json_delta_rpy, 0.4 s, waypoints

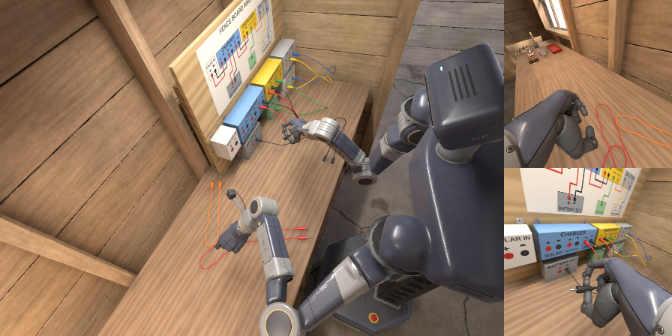R 506 -187 220, 45 13 -88, 57 -80 17, 0, tips 16 35 106, 27 54 107, 7 45 62, -10 43 56, -22 42 51. L 555 280 179, 42 -13 -90, -29 -96 0, 11, tips 17 -29 107, 17 -65 108, 6 -43 74, -10 -41 66, -22 -39 59. Base. Camera 201 473 1047, 37 -46 -81, -89 -44 -16

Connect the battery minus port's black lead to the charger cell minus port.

{"right": {"position": {"x": 46.6, "y": -69.5, "z": 22.7}, "rotation": {"roll": -3.2, "pitch": -1.7, "yaw": -23.5}, "thumb": {"thumb_x": 4.0, "thumb_y": 7.2, "thumb_z": -2.9}, "index": {"index_x": -6.3, "index_y": -5.1, "index_z": -2.9}, "middle": {"middle_x": 0.0, "middle_y": 0.0, "middle_z": -0.1}, "ring": {"ring_x": -0.1, "ring_y": -0.4, "ring_z": 0.0}, "little": {"little_x": 0.5, "little_y": -0.4, "little_z": 0.3}}, "left": {"position": {"x": -0.3, "y": 0.1, "z": 0.2}, "grip": 0.10, "thumb": {"thumb_x": 0.4, "thumb_y": -0.1, "thumb_z": 0.0}, "index": {"index_x": 0.0, "index_y": -0.5, "index_z": -0.2}, "middle": {"middle_x": 0.0, "middle_y": 0.0, "middle_z": -0.6}, "ring": {"ring_x": 0.0, "ring_y": 0.0, "ring_z": 0.1}, "little": {"little_x": 0.4, "little_y": 0.0, "little_z": -0.8}}, "base": {"forward": -0.1, "left": 0.0, "turn_left": 0.0}}
